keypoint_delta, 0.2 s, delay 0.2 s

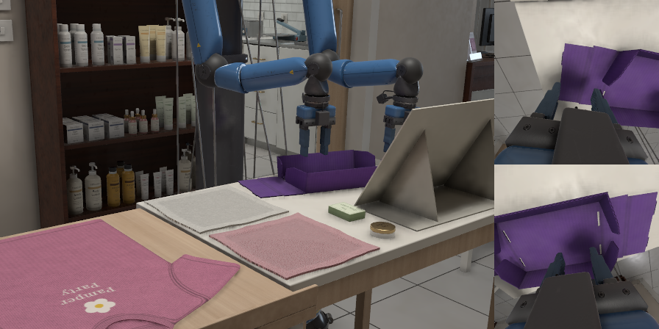R 189 401 1650, 0 100 1, -92 0 -38, 50. L 441 416 1755, -6 100 -3, -92 -7 -39, 60. Base. Camera 1272, 0 26 97, 100 -2 0

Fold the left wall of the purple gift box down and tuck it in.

R524530510 L508524504500499499500499499 B500500500
